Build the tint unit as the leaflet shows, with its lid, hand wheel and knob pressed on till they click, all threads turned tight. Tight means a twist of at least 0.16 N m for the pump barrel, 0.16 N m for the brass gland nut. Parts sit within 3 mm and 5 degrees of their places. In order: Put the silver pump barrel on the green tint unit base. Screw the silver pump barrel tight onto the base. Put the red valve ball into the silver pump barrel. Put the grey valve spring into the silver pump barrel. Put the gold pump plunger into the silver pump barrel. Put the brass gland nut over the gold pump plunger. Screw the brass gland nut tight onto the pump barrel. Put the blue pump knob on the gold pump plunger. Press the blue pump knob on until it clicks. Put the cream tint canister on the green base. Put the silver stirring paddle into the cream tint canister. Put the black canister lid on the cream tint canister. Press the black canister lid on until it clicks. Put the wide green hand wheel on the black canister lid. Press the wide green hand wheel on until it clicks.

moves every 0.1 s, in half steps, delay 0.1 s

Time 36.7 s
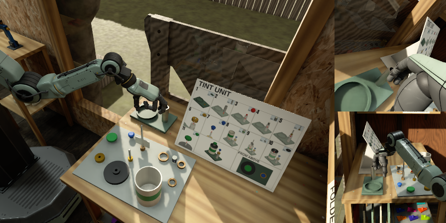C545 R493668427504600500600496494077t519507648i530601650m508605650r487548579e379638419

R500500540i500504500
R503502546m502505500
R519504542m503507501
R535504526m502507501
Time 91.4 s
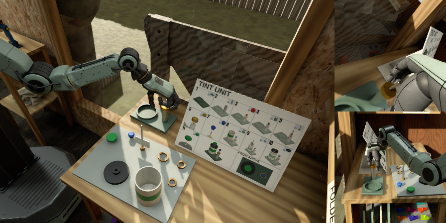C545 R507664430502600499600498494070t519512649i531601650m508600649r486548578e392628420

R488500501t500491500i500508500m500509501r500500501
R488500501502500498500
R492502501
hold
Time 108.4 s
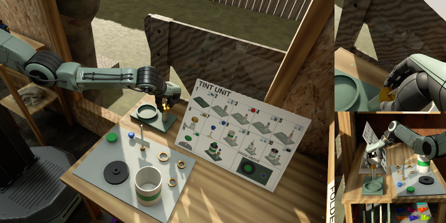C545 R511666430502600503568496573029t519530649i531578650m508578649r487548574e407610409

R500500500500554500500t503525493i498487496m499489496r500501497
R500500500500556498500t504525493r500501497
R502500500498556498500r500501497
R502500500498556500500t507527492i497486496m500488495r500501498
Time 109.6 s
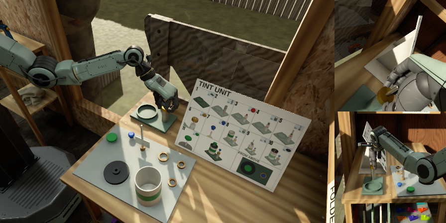C545 R511665428504600498589496455026t514531648i531578650m508574648r487552568e396623426

R505502509500546502500
R505504506500530502500
R505504506
Rt518527492i498483494
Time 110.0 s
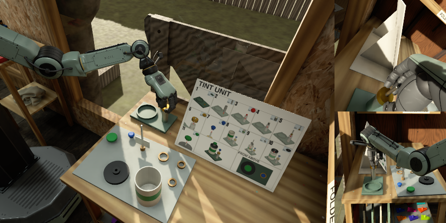C545 R510665428503600497570496428024t513532648i531578650m507573648r487552568e401617431

R505504506500502500500
hold
R505504508500500500500t517525493i497484495m500496498
Rt508511498i498493498m500498499
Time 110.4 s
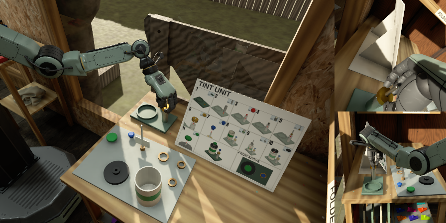C545 R510665428503600497569496428024t513533648i532578650m507573648r487552568e401617432

Rt500499500i499500500m500501500
Ri500501500
Rt501499500
Rt502500500i500501500m500501500
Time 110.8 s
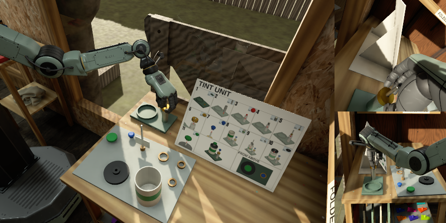C545 R511665429503600497569495428028t511530648i531579650m507575648r487552568e401617432

Rt502499500i500502500m500501500
Rt504496500i500506500m500506500r500499502
Rt507492501i500508500m501512501r500498506
R500488502500482502500t508493501m501514501r500497508
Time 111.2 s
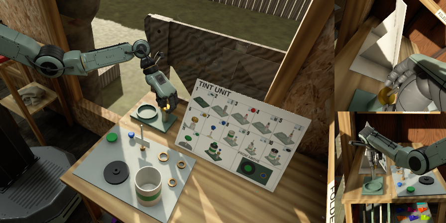C545 R511665429503600497569495428033t513528648i532582650m507578648r487552568e401616432

R500470500500458502500t504498501i499503500m501508501r500498508
R500460498502444500500m500501500r500499505
R498456496502438500500m500498500r500500503
R498452498500434500500t500501500
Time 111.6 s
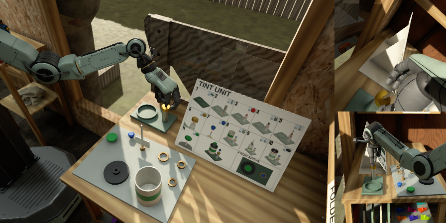C545 R511659429504600498589496454047t519523649i531588650m508590649r487548578e398621428

R500448498500434500500r500500501
R493446495500438500500
R478452486502446502500
R461470474502452502500
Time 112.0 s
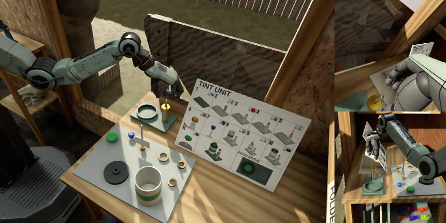C545 R510647429505600499600495500046t519523649i531588650m508589649r487548579e397623420

R439498458502448502500
R420524447502440502500
R413542441500438502500
R413554441500442502500
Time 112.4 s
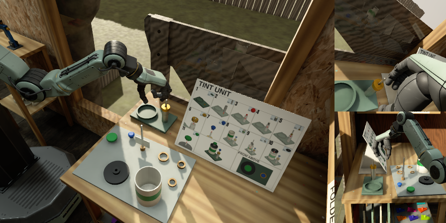C545 R495648419505600501591496541046t519523649i531588650m508589649r487548579e392628410

R415564445502446504500
R424576452502452504500
R444588464500460504500
R463592476500466504500
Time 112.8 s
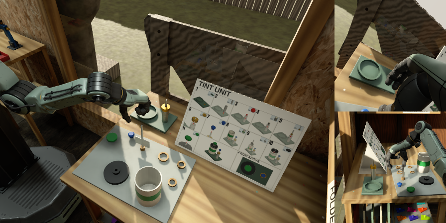C545 R478663408504600502568496573046t519523649i531588650m508588649r487548579e381635401

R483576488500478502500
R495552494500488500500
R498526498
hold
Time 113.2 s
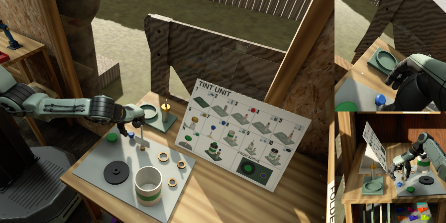C545 R475678406503600503556496583046t519523649i531588650m508588649r487548579e379637399

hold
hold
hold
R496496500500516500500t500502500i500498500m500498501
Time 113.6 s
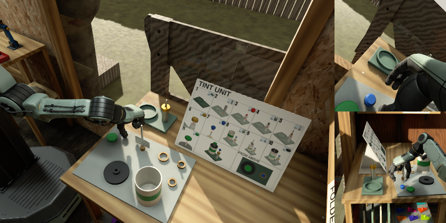C545 R475678406503600503557496582046t519523649i531588650m508588649r487548579e379637399

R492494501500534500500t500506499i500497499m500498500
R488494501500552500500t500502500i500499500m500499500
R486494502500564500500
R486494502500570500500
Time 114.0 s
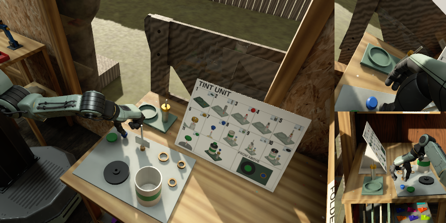C545 R473677405503600502579496561041t519526649i531586650m508587650r487548579e372642402

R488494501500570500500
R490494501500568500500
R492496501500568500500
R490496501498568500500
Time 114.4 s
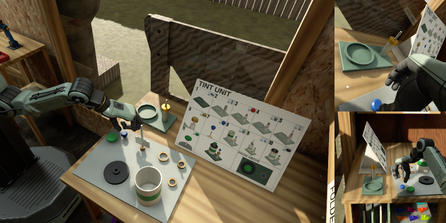C545 R470675406503600501598496518042t519526649i531587650m508587650r487548579e360648409

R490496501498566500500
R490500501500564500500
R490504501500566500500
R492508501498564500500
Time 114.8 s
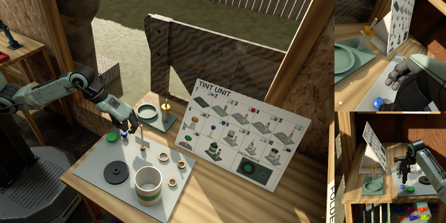C545 R468675405504600499592496461042t519526649i531587650m508587650r487548579e356650414

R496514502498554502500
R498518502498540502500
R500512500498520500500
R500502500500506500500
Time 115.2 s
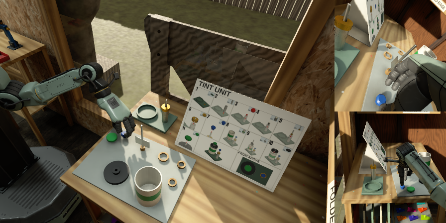C545 R467678406503600497572496431042t519526649i531587650m508587650r487548579e359649418

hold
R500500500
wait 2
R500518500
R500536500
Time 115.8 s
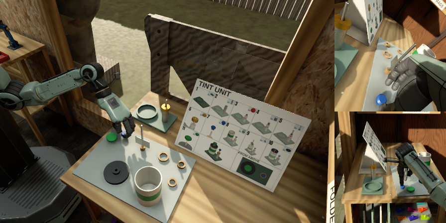C545 R467678406503600497571496430042t519526649i531587650m508587650r487548579e359648418

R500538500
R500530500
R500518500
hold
